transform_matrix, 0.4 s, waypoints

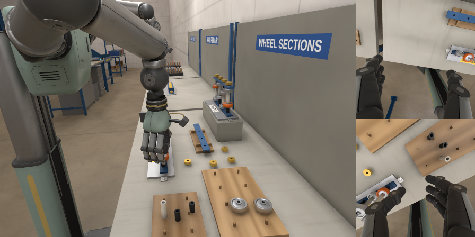R 370 -310 152, 0 0 -100, -53 -85 0, 41, tips 0 -30 145, 23 29 147, 0 29 147, -23 28 146. L 425 330 302, 1 0 -100, 0 -100 0, 126, tips 0 76 145, 23 -74 147, 0 -74 147, -23 -74 147. Base. Camera 332 -915 488, 15 93 -35, 98 -17 -5
right matrix: 0.849 -0.528 0.003 0.370 -0.528 -0.849 -0.003 -0.310 0.004 0.001 -1.000 0.152; gripper: 0.041; thumb: 0.000 -0.030 0.145; index: 0.023 0.029 0.147; middle: 0.000 0.029 0.147; ring: -0.023 0.028 0.146
left matrix: 1.000 0.001 0.005 0.425 0.001 -1.000 0.001 0.330 0.005 -0.001 -1.000 0.302; gripper: 0.126; thumb: 0.000 0.076 0.145; index: 0.023 -0.074 0.147; middle: 0.000 -0.074 0.147; ring: -0.023 -0.074 0.147
base: 0.000 0.000 0.000

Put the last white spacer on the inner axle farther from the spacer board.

right matrix: 0.742 -0.671 0.006 0.358 -0.671 -0.742 -0.009 -0.420 0.011 0.003 -1.000 0.094; thumb: 0.000 -0.028 0.145; index: 0.023 0.027 0.147; middle: 0.000 0.027 0.147; ring: -0.023 0.028 0.147
left matrix: 1.000 0.001 0.004 0.425 0.001 -1.000 0.002 0.330 0.004 -0.002 -1.000 0.302
